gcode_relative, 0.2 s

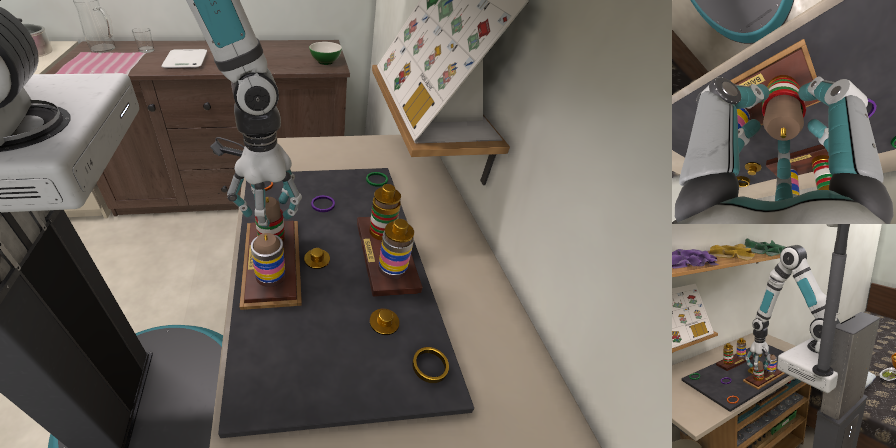R 414 56 945, 0 0 -100, 99 16 0, 67, tips 0 -41 147, 39 -13 147, 24 33 147, -24 33 147, -39 -12 147. Base. Camera 473 -573 1464, 10 73 -67, 99 -11 3

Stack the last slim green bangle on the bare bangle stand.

G91 G1 X8.4 Y8.5 Z31.5 A0.0 B0.0 C0.0 S66.6
